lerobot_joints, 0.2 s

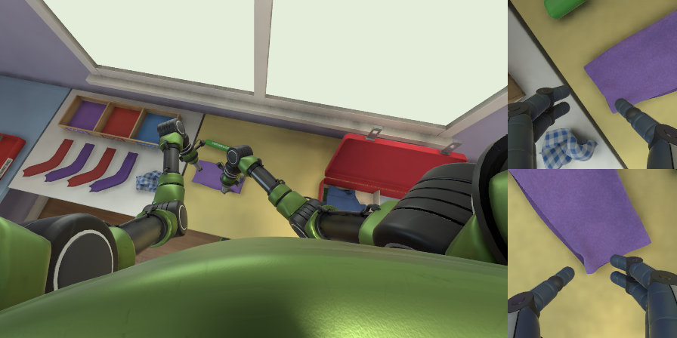R joints -35 6 73 36 -86 78, 379 57 68, 4 -4 -100, 67 -74 6, 44, tips 0 -31 145, 12 30 147, -12 30 146. L joints 4 11 73 16 -110 32, 499 234 96, 14 9 -99, -82 -55 -16, 55, tips 0 37 145, 12 -36 146, -12 -36 146. Torso joints 761. Base. Head -6 69. Camera 89 -4 1001, 36 -4 -93, -10 -100 0
{"right_j1.pos": -34.9, "right_j2.pos": 6.3, "right_j3.pos": 73.3, "right_j4.pos": 36.4, "right_j5.pos": -85.5, "right_j6.pos": 78.2, "right_grip.pos": 35, "right_thumb_x.pos": 0.0, "right_thumb_y.pos": -31.2, "right_thumb_z.pos": 145.3, "right_index_x.pos": 11.5, "right_index_y.pos": 30.1, "right_index_z.pos": 146.8, "right_middle_x.pos": -11.5, "right_middle_y.pos": 29.7, "right_middle_z.pos": 146.3, "left_j1.pos": 4.1, "left_j2.pos": 11.0, "left_j3.pos": 72.9, "left_j4.pos": 15.8, "left_j5.pos": -110.1, "left_j6.pos": 31.7, "left_grip.pos": 44, "left_thumb_x.pos": 0.0, "left_thumb_y.pos": 36.9, "left_thumb_z.pos": 145.2, "left_index_x.pos": 11.5, "left_index_y.pos": -35.7, "left_index_z.pos": 146.3, "left_middle_x.pos": -11.5, "left_middle_y.pos": -35.7, "left_middle_z.pos": 146.4, "t1.pos": 761.5, "forward.pos": 0.0, "left.pos": 0.0, "turn_left.pos": 0.0, "pan.pos": -5.6, "tilt.pos": 68.8}

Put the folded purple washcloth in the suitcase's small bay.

{"right_j1.pos": -34.3, "right_j2.pos": 5.6, "right_j3.pos": 74.4, "right_j4.pos": 37.3, "right_j5.pos": -82.8, "right_j6.pos": 82.0, "right_grip.pos": 35, "right_thumb_x.pos": 0.0, "right_thumb_y.pos": -31.3, "right_thumb_z.pos": 145.3, "right_index_x.pos": 11.5, "right_index_y.pos": 30.2, "right_index_z.pos": 146.8, "right_middle_x.pos": -11.5, "right_middle_y.pos": 29.9, "right_middle_z.pos": 146.2, "left_j1.pos": 4.1, "left_j2.pos": 13.1, "left_j3.pos": 70.2, "left_j4.pos": 20.7, "left_j5.pos": -106.9, "left_j6.pos": 42.1, "left_grip.pos": 45, "left_thumb_x.pos": 0.0, "left_thumb_y.pos": 37.1, "left_thumb_z.pos": 145.3, "left_index_x.pos": 11.5, "left_index_y.pos": -36.4, "left_index_z.pos": 146.3, "left_middle_x.pos": -11.5, "left_middle_y.pos": -36.0, "left_middle_z.pos": 146.4, "t1.pos": 761.5, "forward.pos": 0.1, "left.pos": 0.0, "turn_left.pos": 0.0, "pan.pos": -5.5, "tilt.pos": 68.8}
